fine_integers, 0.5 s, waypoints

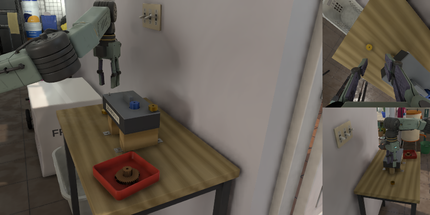R 764 2 926, 0 0 -100, 43 -90 0, 45. Camera 263 -825 1214, 63 67 -38, 74 -67 3
76358,153,92616,30612,6933,-26,4519

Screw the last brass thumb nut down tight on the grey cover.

76530,3727,84347,25761,17957,-4,4521
